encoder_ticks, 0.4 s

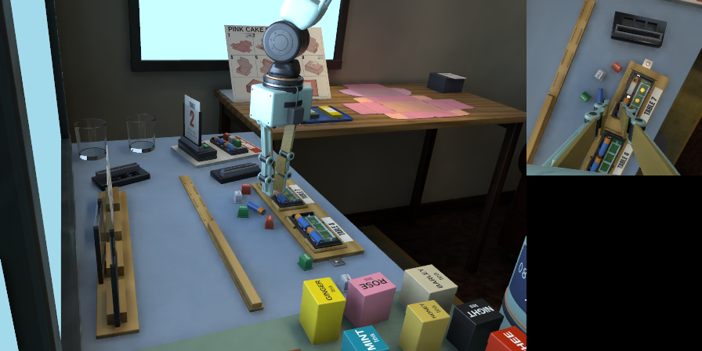R joints 21 38 116 0 26 33, 666 -250 931, 0 0 -100, -82 -58 0, 25. Torso joints 163. Base. Camera 771 753 1402, -7 -91 -41, -100 5 7
2293,2484,3367,2048,2340,2425,25,163,0,0,2048

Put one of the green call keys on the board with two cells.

2246,2511,3304,2042,2379,2009,30,163,0,0,2048
